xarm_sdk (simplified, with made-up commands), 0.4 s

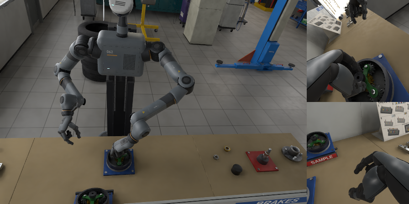R 478 -239 113, 34 53 -77, 78 -62 -9, 23, tips 17 19 124, 26 73 125, 6 44 75, -13 41 67. L 548 10 74, 0 0 -100, -22 98 0, 23, tips 19 -28 123, 25 -68 124, 6 -66 124, -14 -43 56. Base. Camera 1277 1 1034, -77 16 -62, 10 99 13
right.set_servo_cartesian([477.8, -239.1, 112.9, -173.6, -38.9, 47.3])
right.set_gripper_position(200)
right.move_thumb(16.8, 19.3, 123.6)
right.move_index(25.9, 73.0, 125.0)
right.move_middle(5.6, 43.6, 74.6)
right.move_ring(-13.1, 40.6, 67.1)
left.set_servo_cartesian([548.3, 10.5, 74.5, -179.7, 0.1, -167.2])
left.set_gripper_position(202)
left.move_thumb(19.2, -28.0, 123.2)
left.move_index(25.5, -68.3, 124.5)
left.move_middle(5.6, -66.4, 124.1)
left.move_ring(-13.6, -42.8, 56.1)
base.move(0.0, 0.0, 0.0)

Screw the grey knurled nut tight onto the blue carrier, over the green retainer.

right.set_servo_cartesian([477.6, -239.4, 112.9, -173.6, -38.9, 47.3])
right.set_gripper_position(204)
right.move_thumb(16.9, 19.2, 123.6)
right.move_index(25.2, 73.1, 124.9)
right.move_middle(5.6, 43.8, 74.2)
right.move_ring(-13.1, 40.7, 67.1)
left.set_servo_cartesian([547.6, 9.6, 74.4, -179.8, 0.1, -167.8])
left.set_gripper_position(250)
left.move_thumb(19.3, -25.2, 123.5)
left.move_index(25.6, -71.8, 124.4)
left.move_middle(5.6, -68.9, 124.0)
left.move_ring(-13.5, -42.9, 56.0)
base.move(-0.1, 0.0, 0.0)
